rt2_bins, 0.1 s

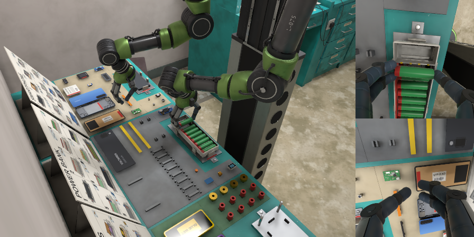R 322 -314 892, 14 -1 -99, 99 1 14, 11, tips 0 -15 145, 12 14 146, -12 14 147. L 160 -93 857, 0 0 -100, -100 1 0, 60, tips 0 39 145, 12 -39 146, -12 -39 147. Base. Camera 695 623 1670, -42 -61 -67, -83 56 2

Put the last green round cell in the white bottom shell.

0 128 128 128 128 128 128 233 128 128 128 128 128 128 128 128 128 128 128 128 128 129 128 163 128 128 128 128 128 128 128 128 128 128 128 128
